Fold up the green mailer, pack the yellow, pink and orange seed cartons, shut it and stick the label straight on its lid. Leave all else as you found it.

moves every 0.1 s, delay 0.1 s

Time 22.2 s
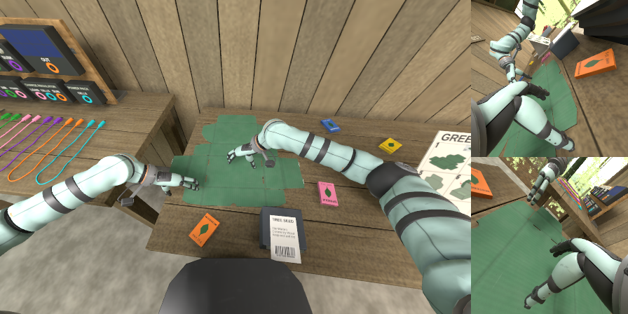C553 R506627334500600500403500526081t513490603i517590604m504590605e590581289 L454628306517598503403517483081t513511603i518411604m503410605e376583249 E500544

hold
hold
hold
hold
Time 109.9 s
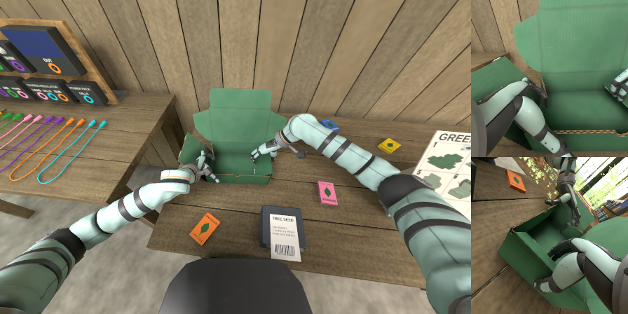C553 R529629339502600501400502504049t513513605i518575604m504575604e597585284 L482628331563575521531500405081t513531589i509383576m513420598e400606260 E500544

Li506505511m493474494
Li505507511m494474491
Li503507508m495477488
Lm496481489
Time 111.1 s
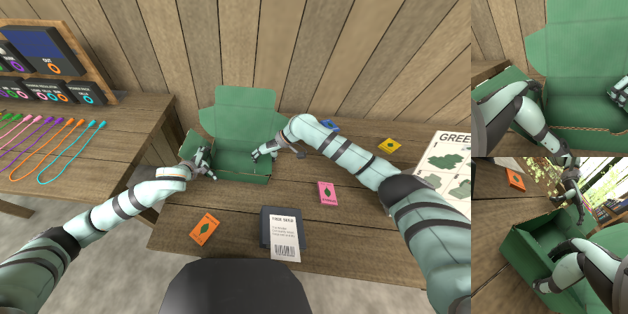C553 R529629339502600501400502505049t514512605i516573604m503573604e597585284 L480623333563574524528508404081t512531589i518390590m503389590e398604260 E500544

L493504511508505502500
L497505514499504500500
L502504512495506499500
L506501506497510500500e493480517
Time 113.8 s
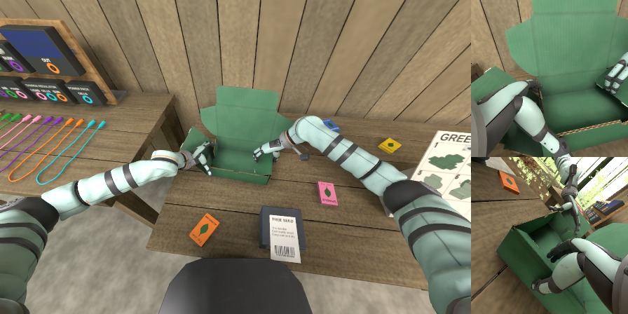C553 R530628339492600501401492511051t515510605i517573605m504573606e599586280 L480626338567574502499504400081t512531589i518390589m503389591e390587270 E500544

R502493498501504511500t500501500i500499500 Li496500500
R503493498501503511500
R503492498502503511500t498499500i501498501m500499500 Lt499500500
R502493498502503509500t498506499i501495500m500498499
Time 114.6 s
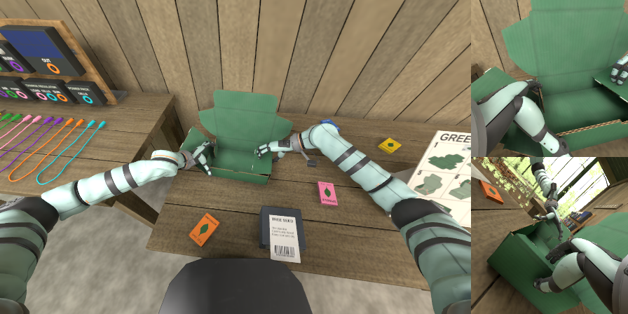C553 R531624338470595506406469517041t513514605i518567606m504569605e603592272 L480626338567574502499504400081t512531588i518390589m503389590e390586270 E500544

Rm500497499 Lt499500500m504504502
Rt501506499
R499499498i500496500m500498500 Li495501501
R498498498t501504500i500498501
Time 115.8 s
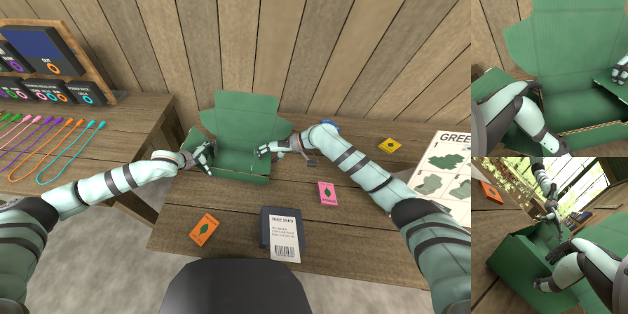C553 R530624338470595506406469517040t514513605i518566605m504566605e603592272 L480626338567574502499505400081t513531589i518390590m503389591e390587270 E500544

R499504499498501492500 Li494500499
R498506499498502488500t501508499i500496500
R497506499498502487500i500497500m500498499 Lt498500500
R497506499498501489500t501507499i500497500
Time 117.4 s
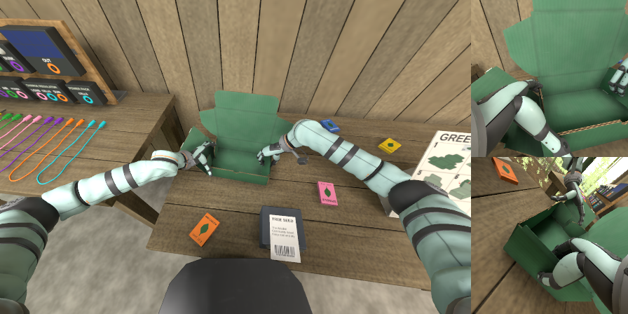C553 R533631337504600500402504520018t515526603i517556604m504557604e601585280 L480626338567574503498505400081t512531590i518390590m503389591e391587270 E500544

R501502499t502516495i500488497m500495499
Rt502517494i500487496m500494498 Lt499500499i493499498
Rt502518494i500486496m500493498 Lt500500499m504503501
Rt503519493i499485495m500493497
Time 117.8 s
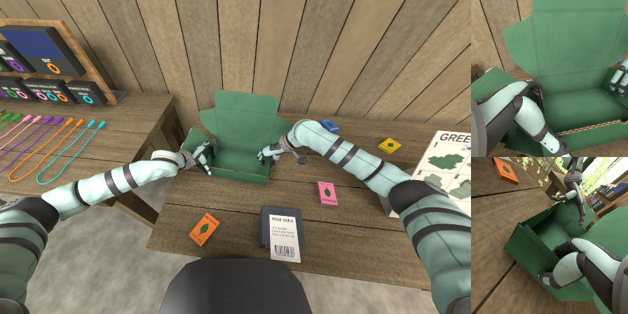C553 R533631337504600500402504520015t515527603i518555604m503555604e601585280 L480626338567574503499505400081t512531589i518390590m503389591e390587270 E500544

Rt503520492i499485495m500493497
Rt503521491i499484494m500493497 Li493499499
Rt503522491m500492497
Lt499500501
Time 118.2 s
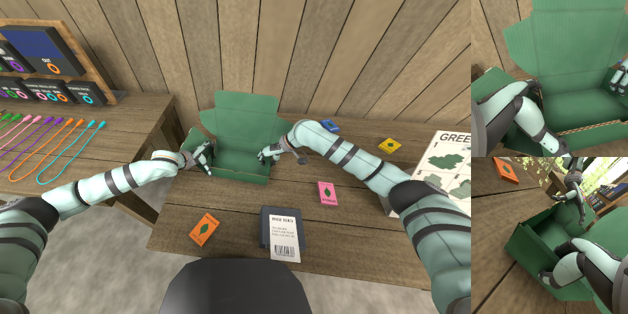C553 R533631337504600500402504520014t515528603i517554604m503555604e601585280 L480626338567574502499505400081t513531588i518390590m503389590e390587270 E500544

Rt503523490i500483493
hold
R501502499501500504500t503525489i500482493m501491497
R503502499502500509500 Lm504504502
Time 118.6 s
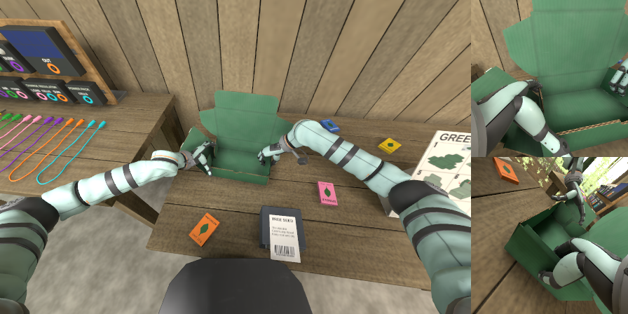C553 R533631337503600500402503520013t514528603i517553604m503554604e601585280 L480626338567574502498505400081t512531589i518390590m503389591e390587270 E500544

R503502499502500513500t504526488i500481492m501491496
R503502499502500514500 Lt500499500
R503501499502501510500t504526488i500479491m500489495
R501501499i500478490
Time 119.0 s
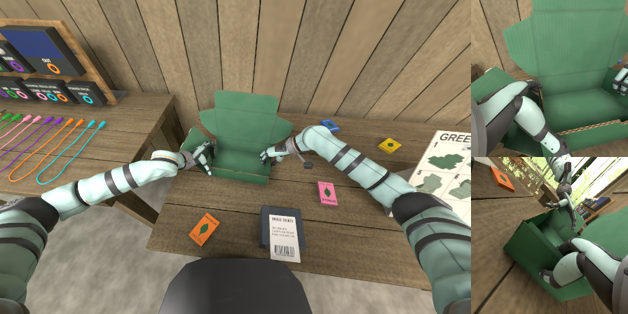C553 R534632337484599503403484520010t515532602i517554605m504555605e604590273 L480626338567574502498505400081t513531589i518390590m503389591e390587270 E500544

Rt503524488i500476489m500488494
hold
Rt504525487i501475488m501487493
Lm505503503
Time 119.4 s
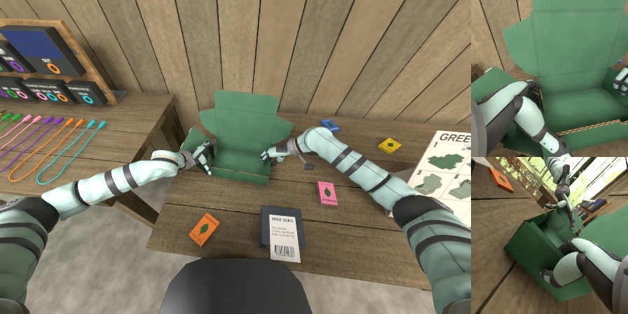C553 R534632337484599503403484520009t514532602i517554605m503554605e604591273 L480626338567574502498505400081t513531589i518390590m503389591e390587270 E500544

Rt504527486i500474487m501486493
Li493499498
R499500499500500497500
R498501499498500491500
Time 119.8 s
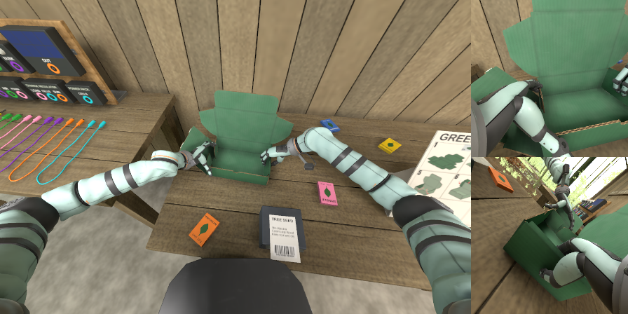C553 R534632337485599503403484520009t515532602i518553605m503554604e604591273 L480626338567574503499505400081t513531589i518390590m503389591e390587270 E500544

R498501499497500487500
R498501499497500486500 Lm500501499
R499501499498500490500 Lt500500501i496501501m498499499
R500501499499500495500 Li498501501
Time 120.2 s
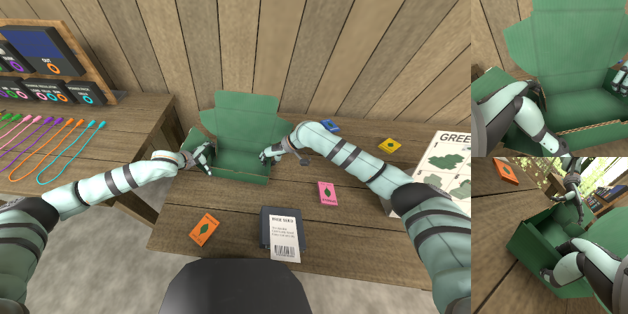C553 R534632337503600499402503520007t515532602i518551604m503552603e602586278 L480626338567574502499504400081t513531589i514389588m505391592e390587270 E500544

Li502501501m499498499
Lt499500500
Li503501501
Li503501501
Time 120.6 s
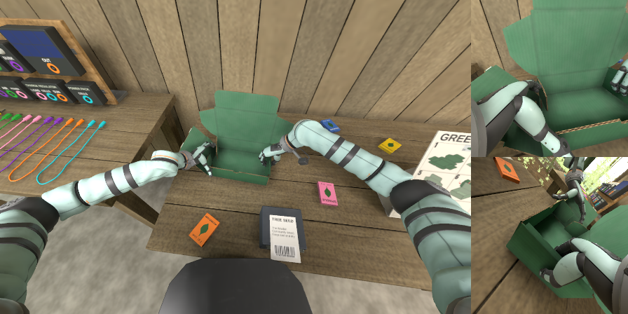C553 R534632337505600499402505521007t515532602i518551604m503552603e602584279 L480626338567574502499504400081t513531589i515389589m503389591e390587270 E500544

L501499499i503501501
Li503501501
R501501499501500503500
R501501498502500510500
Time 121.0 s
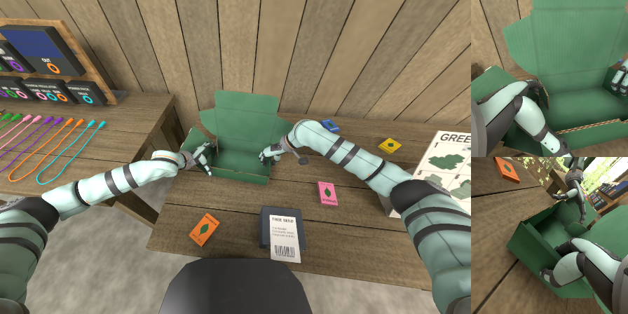C553 R534632337503600499402504520007t515532602i518551604m503552603e602585279 L480626338567574502499504400081t513531589i518390590m503389591e391587270 E500544

R502501498503500516500 Lt499500499
R502500498504500518500
R501500499503500515500t504525487i499477488
R500500499502500508500
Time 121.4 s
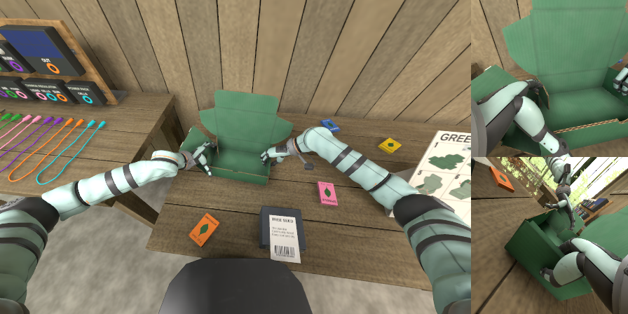C553 R534632337482598503404482520005t515534601i518551604m503552604e604590273 L480626338567574502499504400081t512531588i519390590m503389591e390587270 E500544

Lt501500500i499500500
R500499499t503522489i499476487m501488493
hold
hold
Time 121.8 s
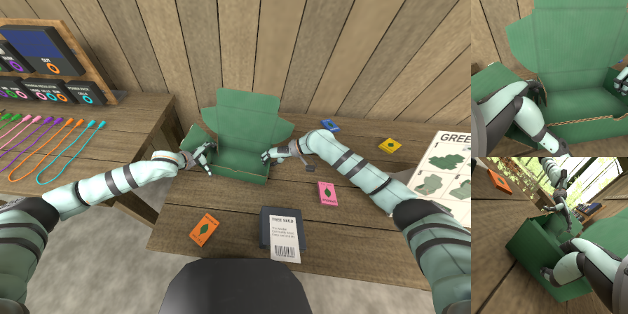C553 R534632337479598504404478520005t516534601i518552605m504552604e604592271 L480627337567574502499504400081t513531588i518390590m503389591e390587270 E500544

hold
hold
R500499499500500498500
R499499499498500491500
R498499499497500485500t502521490i499475486
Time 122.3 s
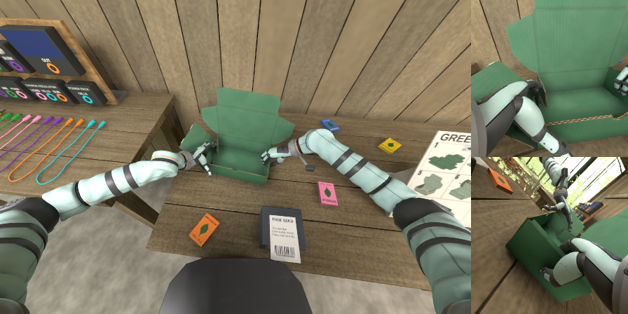C553 R534632337485599503403485520005t516534601i518552604m504552603e604590273 L480627338567574502499504400081t513531588i518390590m503389591e390587270 E500544

R498500499497500483500
R499500499497500485500
hold
hold
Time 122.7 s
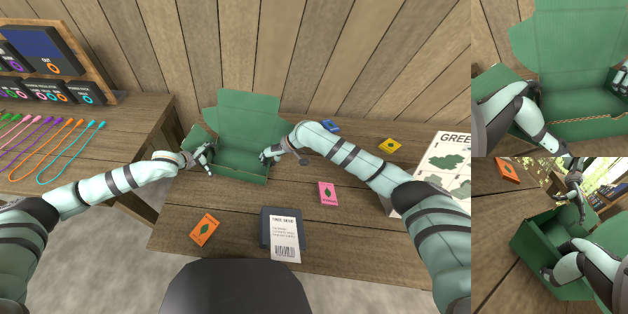C553 R534632337505600499402505520005t516533602i517550604m504550602e602584279 L480627338567574502499504400081t513531588i518390590m503389591e391587270 E500544

R501500499500500500500t502526487i499475486m500488494
hold
hold
hold
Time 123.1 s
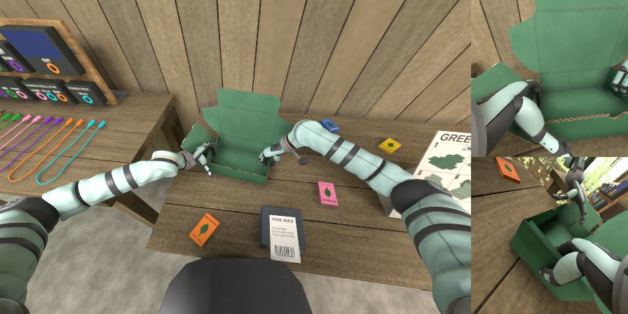C553 R534632337505600499402505520004t516533602i518550604m505549602e602584279 L480627338567574502499504400081t513531588i518390590m503389591e391587270 E500544

L500493498
L500488497
L500487497
L501486499502501502500
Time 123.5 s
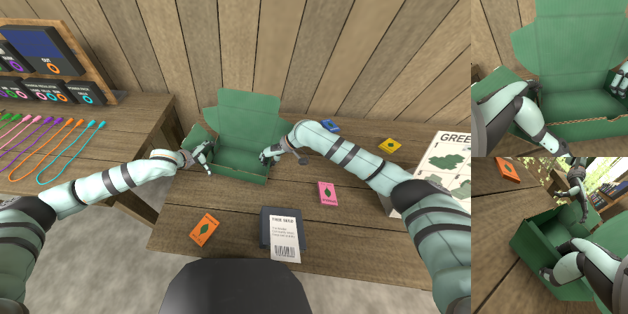C553 R534632337505600499402506520004t516533602i518550604m505549603e602584279 L480624337567574502499504400081t513531588i518390590m503389591e390586270 E500544

L504480506509504509500
L507476511516508517500
L509478506520512519500e506483517
L510483499520515518500
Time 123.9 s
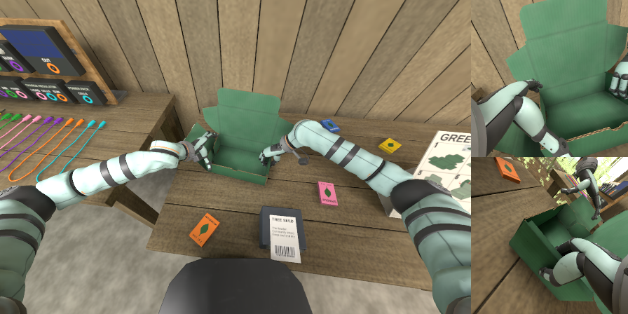C553 R534632337505600499402506520004t516533602i518550604m505549602e602584279 L482615340551585512484523404081t513531588i518390590m503389591e391579276 E500544

L509485493520517517500
L509486489519518517500
L510487488519519516500
L509488489517518515500
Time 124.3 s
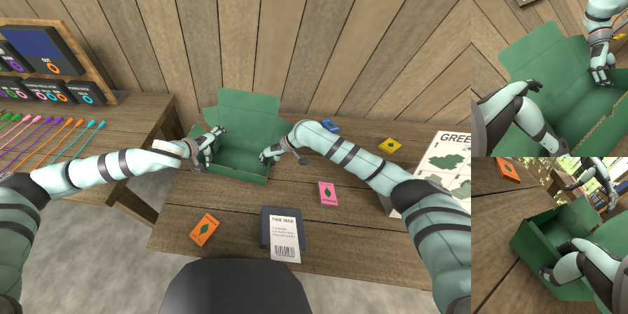C553 R534632337505600499402506520004t516533602i518550604m505549603e602584279 L486609337533590528451542423081t513531588i518390590m503389591e391573279 E500544

L505492492510510509500
L502497497503503503500
hold
hold
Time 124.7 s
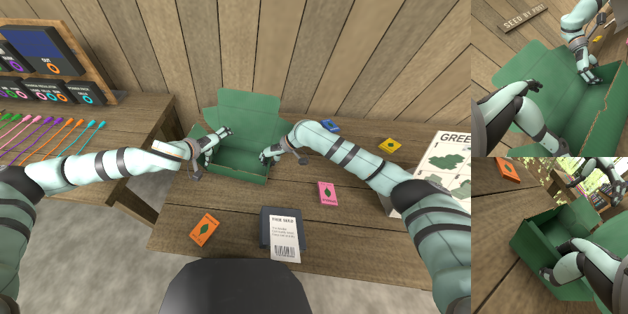C553 R534632337505600499402506520004t516533602i518550604m505549603e602584279 L487607336528590533441544432081t513531588i518390590m503389591e391571280 E500544

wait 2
L500498498
hold
L500498498
hold
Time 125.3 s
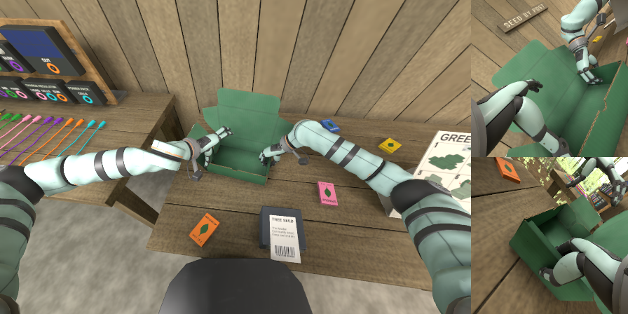C553 R534632337505600499402506520004t516533602i518550604m505549603e602584279 L486607335528590533441544432081t513531588i518390590m503389591e391571280 E500544

hold
Lt500500501
Lt515490507i500498499m500499500
Lt540467509i502495497m500497501
Lt555438498i503494495m500488498
Lt543415479i504492493m501484495
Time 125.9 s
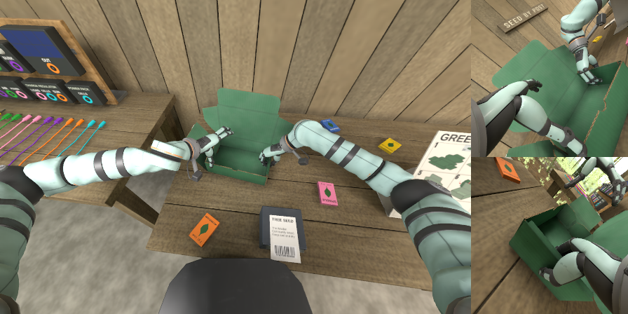C553 R534632337505600499402506520004t516533602i518550604m505549603e602584279 L486607335528590533441544432081t537516597i519387588m503387591e391571280 E500544

Lt507411465
Lt481434471
Lt477464482m500500501
Lt485490498i498506507m499507507
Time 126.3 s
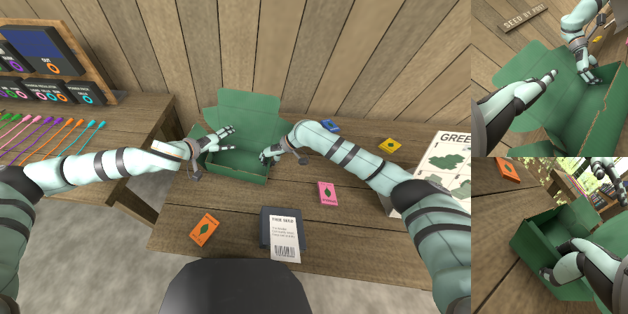C553 R534632337505600499402506520004t516533602i518550604m505549603e602584279 L486607335528590533441544432033t560421565i522380582m504372586e391571280 E500544

Rt501526487i499475486 Lt493508508i493530522m499541519
Lt489523513i491558526m500578504
Lt480534509i495571516m502580475
Lt472537498i498551505m502553461
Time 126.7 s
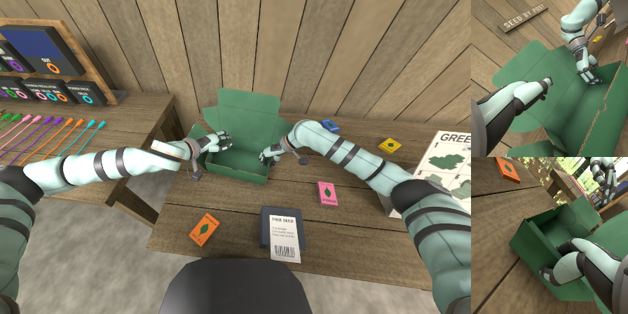C553 R534632337505600499402506520004t516533603i517550604m505549603e602584279 L486607335528590533441544432000t545428573i514417606m503429603e391571280 E500544

Lt477528494i500525498
Lt486517494i500508498
Lm500502494
L500501499t498503498m500501496
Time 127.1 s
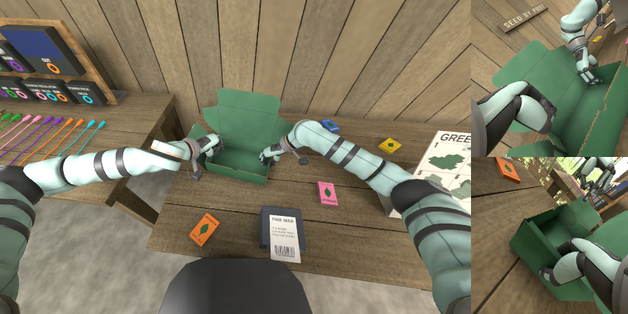C553 R534632337505600499402506520004t516533603i517550604m505549603e602584279 L486607335528590533441544432000t520460569i514455606m505463566e391571280 E500544

L501514499495500505500t499502499i501504499m500500497
L502528500489500510500
L502533500486500512500t499501500i500503499
L501532499487500511500e517491517
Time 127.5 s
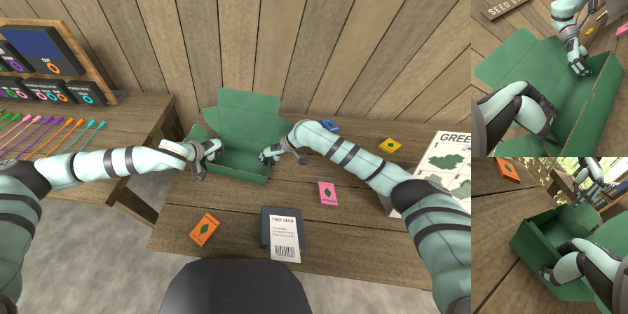C553 R534632337505600499402506520004t516533603i517549604m505549602e602584279 L487616335519595523437530428000t518463567i515459605m505463563e394570282 E500544

L499519493492500507500
L497505487
R499500497500498500500 L496499484500497500500
R497500495500495500500 L498498484500495500500i500501500
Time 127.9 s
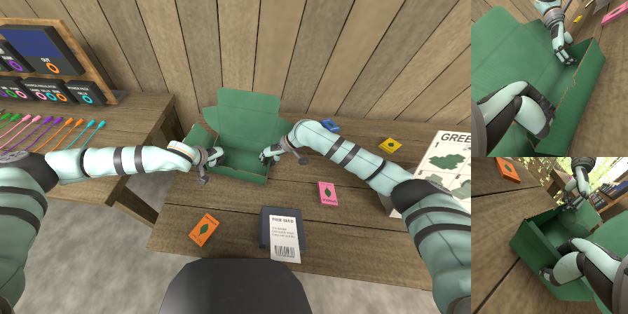C553 R534632336506600499402506520004t516533603i517549604m505549602e602584279 L485624331511598513436517425000t518463568i514460604m505463562e397568286 E500544

R497500495500494501500 L499498484500494500500
R496500494500493501500 L499499483500494500500
R494500492500491500500 L498499478500492500500i500501500
R493500491500489500500 L498499473500489500500
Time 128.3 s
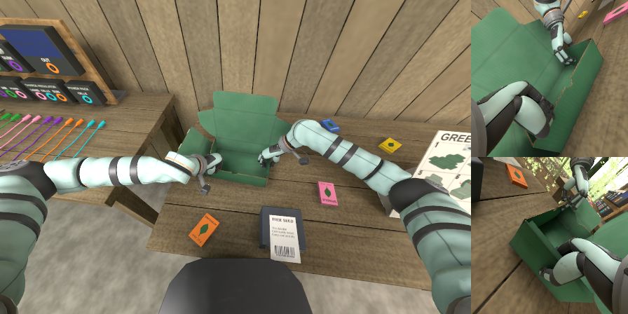C553 R532632334506600499401506510003t516533603i517549604m505548602e601584280 L485624324510598514443517419000t518463568i514459605m505463562e395572283 E500544

R492500491500488501500 L498499472500488500500
R492500492500488501500 L499496474500489500500
R495500494 L500483488500493500500
R498500497500498501500 L503472503501498500500e504485511
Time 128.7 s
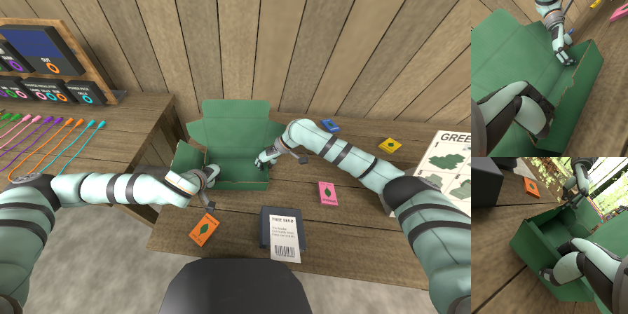C553 R529632332506600500400506493003t515533603i517549603m505548602e598584282 L484622313508598516458518411000t518463568i514460605m505463562e396579280 E500544

L517475506505500499500e515493515
L533483502509500497500e528511515
Rt501527486i499475485 L540488501510500495500e535518513
L541489501511500495500e536518511
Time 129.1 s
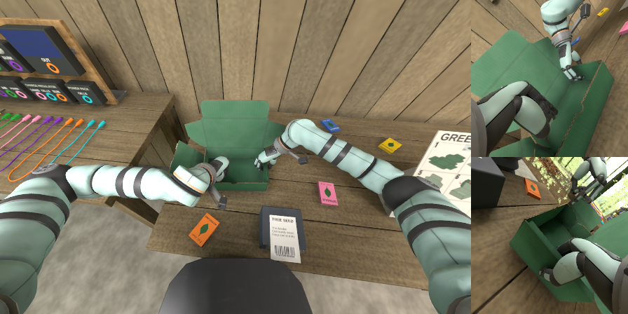C553 R529632331505600500400505493003t515533603i517549603m505548602e598585282 L494613315511596525459527413000t518463568i515460604m505463562e402578286 E500544

L540488500511500495500e537517509
L537489500510500495500e534514507
L522493500507500496500
hold
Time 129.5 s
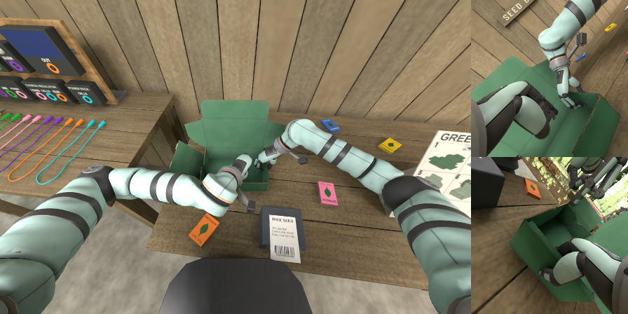C553 R529632331505600500400505493003t515533603i518548603m505548602e598584282 L511609316517590539462543418000t518463568i515460604m505463562e419586290 E500544

hold
L499499499
L503499499
L516502500500501500500
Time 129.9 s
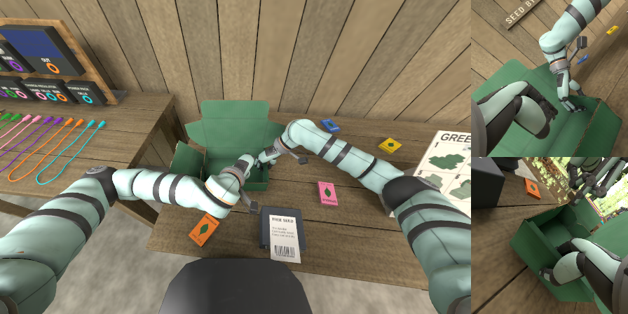C553 R529632331505600500400505493003t515533603i518548603m505548602e598584282 L511608317518590540462544419000t518463568i515460604m505463562e420587290 E500544

L530505501
L534510501500501500500e532503505
L531514501e529502503
L519516500e518504499
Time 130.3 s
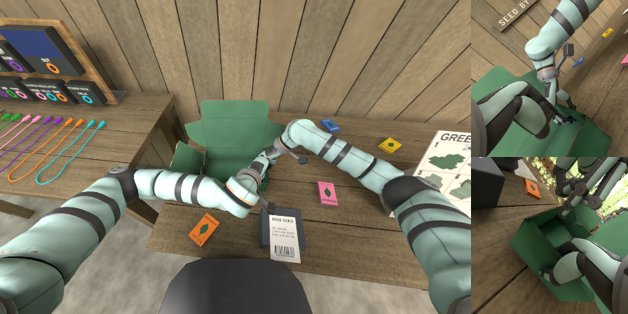C553 R529632331505600500400505493003t515533603i518548603m505548602e598585282 L524612317519590540461544419000t518463568i515460604m505463562e431589291 E500544

L507515499
L501511499
L499507499
L499505499
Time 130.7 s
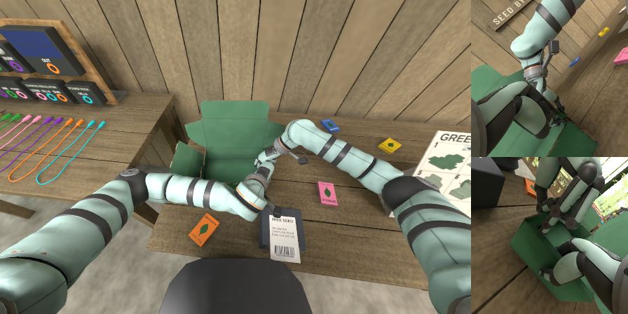C553 R529632331505600500400505493003t515533603i518548603m505548602e598585282 L527619318519590540461544419000t518463568i515460604m505463562e436591290 E500544

L499506499
R499500499 L499509500
L499511501
L499511501
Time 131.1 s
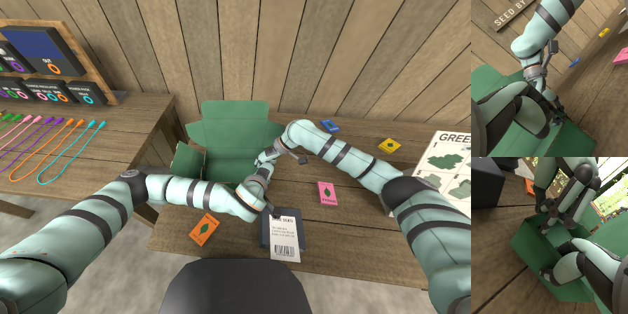C553 R529632332506600500400506493003t515533603i518548603m505548602e598585282 L528619318520589541461545420000t518463568i514459605m505463562e436592291 E500544

Li500501500
L500511502
hold
Rt501525488i498478487m499492496 Li500503499
R499501499t500518492i499482490m499494497
R499502499t500513495i499487494m499497499 Li501504499
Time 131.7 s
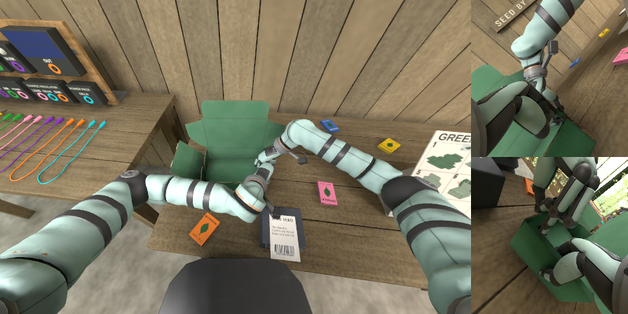C553 R529632332506600501400506493003t515532603i518548603m504548602e598585283 L528619318520589541461546420000t518463568i514458605m505463562e436592291 E500544

R500503499t499511496i499490495m500498499
R500503500t499509497i500491497m500499500 Li501505498
R500503500t499508497i500493497m500501500
Rt499507498i500494498 Li501505498
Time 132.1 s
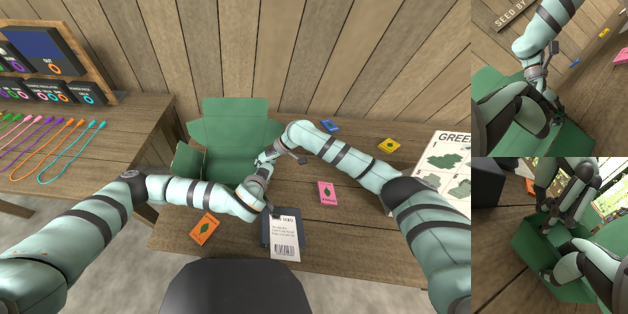C553 R529633332505600501400505493004t514531603i517548603m503548602e598585283 L528620318520589541461546420000t518463568i514458605m505463562e436592291 E500544

Rt499506498i500495498m500501501
Li501506498
hold
Li501506498
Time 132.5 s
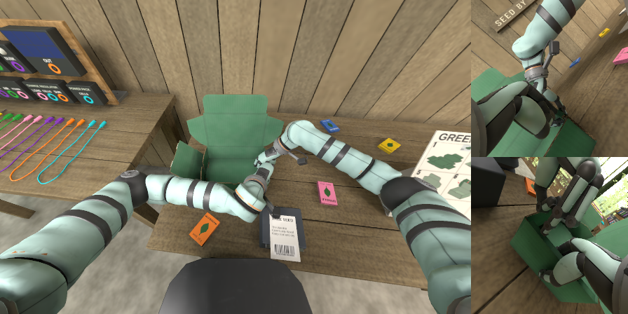C553 R529633332505600501400505493006t514531603i518549604m503549603e598585283 L528620318520589541461546420000t518463568i514458605m505463562e436592291 E500544

hold
Rt500504499i500496499 Li501506498
Rt500501500i500499500 L500512501
Rt500499500i500501500m500501500 L500513501i501507498
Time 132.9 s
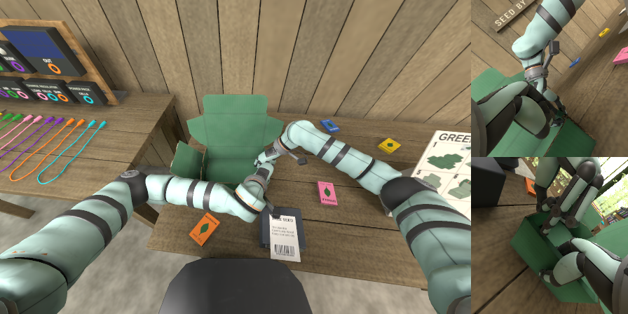C553 R529633332505600500400505493006t514531603i518549604m503549603e598585283 L528620318520589541461546420000t518463568i514459605m505463562e436592291 E500544

Rt500499500i500501500m500502500 Li501506498
R500500500t500498500i500502500m500503500
Rt500498500i500503500m500503500 Li501507497
Rt500497500i500504500m500503500 L500510502
